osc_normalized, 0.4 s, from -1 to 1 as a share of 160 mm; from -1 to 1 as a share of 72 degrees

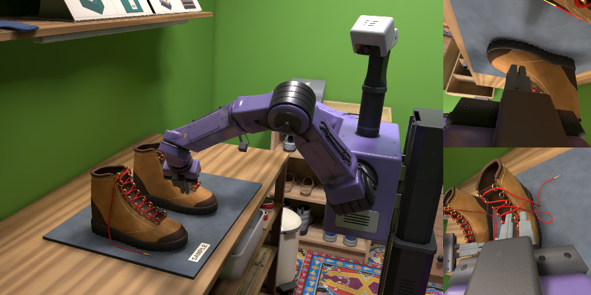R 564 23 192, 76 32 -57, 9 -91 -40, 12. L 527 189 124, 12 -55 -82, 99 16 3, 3. Base. Camera 58 1267 671, 30 -89 -34, -94 -33 4

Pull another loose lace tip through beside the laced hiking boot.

[0.216, -0.020, 0.005, 0.440, 0.266, 0.032, 0.74, -0.382, 0.223, -0.346, 0.149, 0.055, 0.189, 1.00, 0.000, 0.000, 0.000]
